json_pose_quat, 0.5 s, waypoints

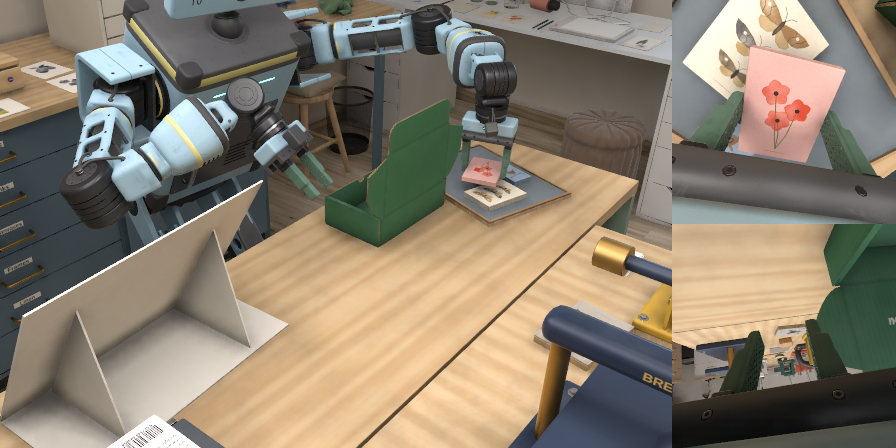R 549 -132 152, 69 24 -68, -32 95 0, 42. L 607 312 53, -2 1 -100, -92 -39 1, 74. Base. Camera 1446 -962 808, -61 60 -52, 70 72 0
{"right": {"position": [0.549, -0.132, 0.152], "rotation": [0.394, -0.150, 0.904, 0.066], "gripper": 0.042}, "left": {"position": [0.607, 0.312, 0.053], "rotation": [0.000, 0.835, -0.551, -0.010], "gripper": 0.074}, "base": [0.000, 0.000, 0.000]}

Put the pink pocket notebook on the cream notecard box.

{"right": {"position": [0.548, -0.132, 0.152], "rotation": [0.394, -0.151, 0.904, 0.065]}, "left": {"position": [0.650, 0.292, 0.051], "rotation": [0.000, 0.662, -0.750, -0.007], "gripper": 0.071}}
